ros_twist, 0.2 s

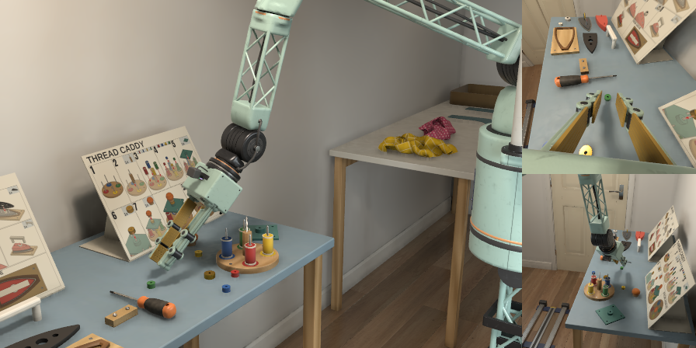R 633 749 70, 22 65 -73, 94 -33 -1, 37. Base. Camera -423 1753 713, 58 -76 -29, -80 -60 -1

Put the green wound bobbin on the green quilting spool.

twist: {linear: {x: 0.021, y: 0.081, z: -0.020}, angular: {x: 0.08, y: -0.05, z: -0.02}}
gripper: {position: 0.037}
cmd_vel: {linear: {x: 0.000, y: 0.000}, angular: {z: 0.00}}
